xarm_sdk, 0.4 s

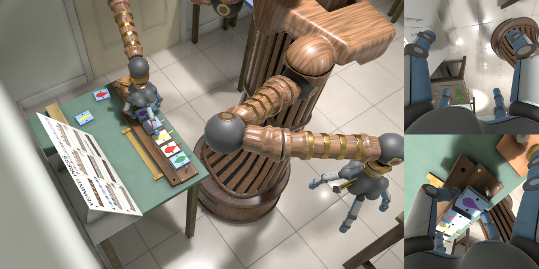R 510 -173 55, 0 0 -100, -100 1 0, 76, tips 0 -48 179, 141 0 162, 0 48 179, -141 0 161. L 148 626 345, 0 0 -100, 68 -74 0, 195, tips 0 110 179, 110 0 179, 0 -110 179, -110 0 179. Camera 831 803 1383, -31 -47 -83, -88 48 6
right.set_servo_cartesian([510.4, -172.6, 55.0, 180.0, 0.0, -90.7])
right.set_gripper_position(332)
right.move_thumb(0.0, -48.0, 179.4)
right.move_index(140.8, 0.0, 162.0)
right.move_middle(-0.4, 48.0, 179.4)
right.move_ring(-141.2, 0.0, 161.4)
left.set_servo_cartesian([148.2, 626.3, 345.1, -180.0, 0.0, 42.7])
left.set_gripper_position(850)
left.move_thumb(0.0, 109.8, 178.8)
left.move_index(109.8, 0.0, 178.8)
left.move_middle(0.0, -109.8, 178.8)
left.move_ring(-109.8, 0.0, 178.8)

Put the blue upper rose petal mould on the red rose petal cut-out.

right.set_servo_cartesian([511.8, -183.6, 65.0, 179.9, 0.0, -90.4])
right.set_gripper_position(330)
right.move_thumb(0.0, -47.6, 178.4)
right.move_index(145.9, 0.0, 158.0)
right.move_middle(-0.4, 47.9, 178.4)
right.move_ring(-145.1, 0.0, 158.0)
left.set_servo_cartesian([148.1, 626.1, 345.1, -180.0, 0.0, 42.7])
